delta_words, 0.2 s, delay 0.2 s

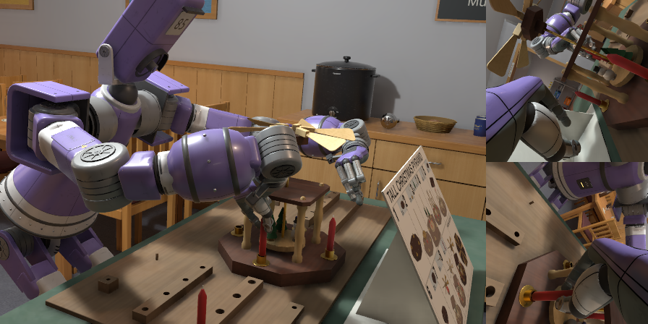R 61 362 926, 38 87 33, -68 2 73, 2, tips 15 35 125, 16 59 126, 7 44 67, -10 41 59. L 282 350 1099, 22 75 -62, 55 44 71, 13, tips 15 -27 124, 15 -66 126, 6 -44 74, -10 -40 66. Base. Camera 485, 2 25 97, 100 -6 0

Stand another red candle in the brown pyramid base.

R down 10 tipaway 0 close 2t501506498i501494499m500500500r500500500 L right 0 close 1t500500500i500500500m500500500r500500500 B500500500
